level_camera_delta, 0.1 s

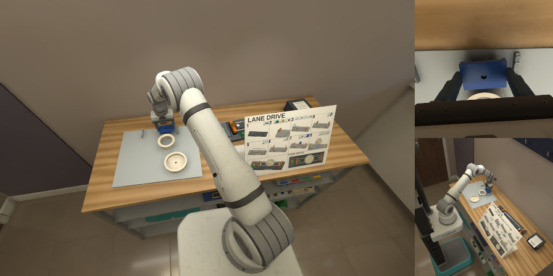R -231 718 639, 0 100 1, 98 0 20, 75. Base. Head -9 52. Camera 763, 0 78 62, 100 0 0

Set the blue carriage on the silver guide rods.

R518454501500509500488 B500500500 E499500
